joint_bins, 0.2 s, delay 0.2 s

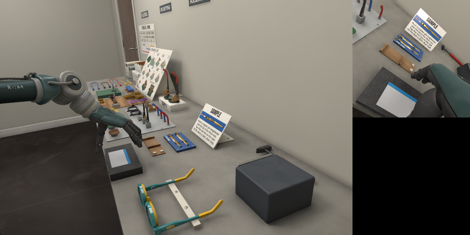R joints -52 18 16 128 -4 -52 49, 220 -344 62, -1 0 -100, 79 -61 0, 96, tips 15 -12 123, 21 102 126, 4 106 125, -13 106 122, -28 105 102. Torso joints 849. Base. Camera -232 -855 382, 78 51 -35, 52 -85 -7

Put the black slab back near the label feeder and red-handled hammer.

128 128 128 127 128 129 128 255 128 128 128 128 128 128 128 128 128 128 128 128 128 128 128 128 128 128 128
